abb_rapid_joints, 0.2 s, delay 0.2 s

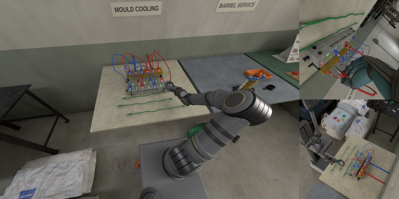R joints 72 37 50 125 -62 -45 -77, 558 -90 162, 96 -27 -12, 27 96 -3, 8, tips 14 26 105, 22 47 105, 7 47 105. Torso joints 559. Base. Head -9 52. Camera 13 146 675, 62 -9 -78, -15 -99 0
MoveAbsJ [72.0,36.5,49.7,125.3,-61.5,-45.5,-77.4], vmax, fine, tool0;
g_MoveTo 8.1;
Set_thumb [14.2,26.0,104.5];
Set_index [21.6,46.8,105.0];
Set_middle [7.2,46.6,104.7];
Set_torso [558.7];
Set_base [0.0,0.0,0.0];
Set_head [-8.5,51.5];

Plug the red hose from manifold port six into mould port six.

MoveAbsJ [54.2,56.2,45.0,98.9,-61.9,-36.0,-79.9], vmax, fine, tool0;
g_MoveTo 0.0;
Set_thumb [18.0,51.0,94.4];
Set_index [17.6,36.8,101.0];
Set_middle [4.5,35.3,98.8];
